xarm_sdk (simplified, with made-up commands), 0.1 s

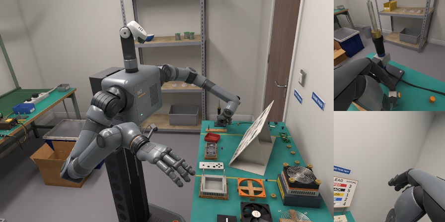R 500 -417 442, 68 -2 -74, 66 -42 62, 96, tips 17 -13 122, 29 106 123, 6 107 125, -18 107 121. L 358 616 49, 25 39 -89, 94 -32 12, 2, tips 17 -33 123, 25 -59 124, 6 -44 68, -13 -42 60. Base. Camera 759 -889 910, -46 77 -44, 87 48 -8
right.set_servo_cartesian([499.8, -416.6, 441.8, 139.7, -15.5, 70.4])
right.set_gripper_position(850)
right.move_thumb(16.9, -12.7, 121.9)
right.move_index(29.1, 106.0, 123.5)
right.move_middle(5.6, 107.0, 124.6)
right.move_ring(-18.0, 106.8, 121.1)
left.set_servo_cartesian([358.4, 616.2, 49.0, 172.0, -26.5, 75.1])
left.set_gripper_position(16)
left.move_thumb(16.7, -33.2, 123.0)
left.move_index(24.6, -59.3, 124.3)
left.move_middle(5.6, -43.7, 67.8)
left.move_ring(-13.4, -41.6, 59.8)
base.move(0.0, 0.0, 0.0)

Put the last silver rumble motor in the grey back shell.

right.set_servo_cartesian([499.7, -416.6, 441.8, 139.7, -15.5, 70.4])
right.move_index(29.1, 105.9, 123.5)
left.set_servo_cartesian([363.3, 619.1, 56.8, 171.7, -25.5, 76.7])
left.set_gripper_position(3)
left.move_thumb(17.6, -36.6, 122.1)
left.move_index(24.6, -56.2, 123.3)
left.move_middle(5.6, -43.7, 67.7)
left.move_ring(-13.2, -41.6, 59.7)
